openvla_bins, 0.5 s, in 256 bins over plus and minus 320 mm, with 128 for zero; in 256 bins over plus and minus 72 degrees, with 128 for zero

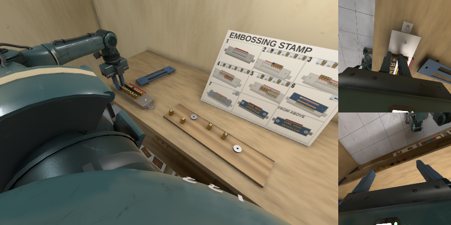R 438 300 -26, 0 68 73, -65 -55 52, 110. L -237 -132 677, 0 69 72, 64 -55 53, 19. Base. Head 49 47. Camera 443, 0 -68 -73

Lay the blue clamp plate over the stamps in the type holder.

128 128 128 128 128 128 255 131 119 122 128 124 123 44 128 128 128 128 128
